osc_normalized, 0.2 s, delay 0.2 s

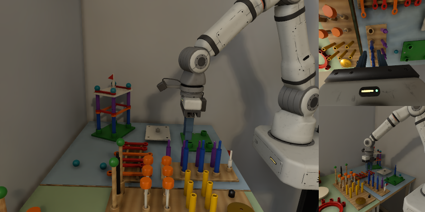R 494 192 146, 1 0 -100, 2 -100 0, 30. Camera 585 856 433, 0 -96 -29, -100 -1 4

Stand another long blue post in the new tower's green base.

[0.000, 0.000, -0.151, 0.006, 0.012, 0.000, 0.46]
